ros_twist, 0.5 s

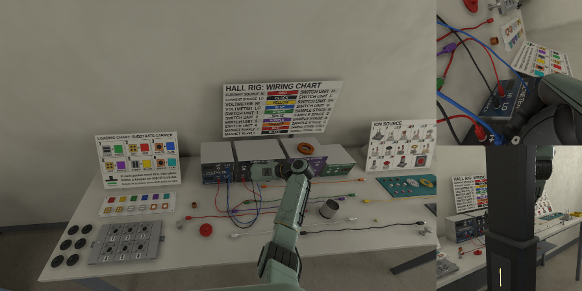R 259 637 128, -4 64 -77, -100 -2 4, 0, tips 19 43 149, 21 69 151, 8 54 76, -13 52 68. Base. Head 86 42. Camera 36 85 841, 5 74 -67, 100 -7 0

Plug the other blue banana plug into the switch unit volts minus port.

twist: {linear: {x: 0.000, y: 0.018, z: -0.007}, angular: {x: 0.00, y: 0.00, z: 0.00}}
gripper: {position: 0.001}
thumb: {thumb_x: 0.000, thumb_y: -0.018, thumb_z: 0.008}
index: {index_x: -0.003, index_y: 0.020, index_z: 0.009}
middle: {middle_x: 0.000, middle_y: 0.001, middle_z: -0.002}
ring: {ring_x: 0.000, ring_y: 0.001, ring_z: -0.002}
cmd_vel: {linear: {x: 0.000, y: 0.000}, angular: {z: 0.000}}
head: {pan: 0.00, tilt: 0.00}
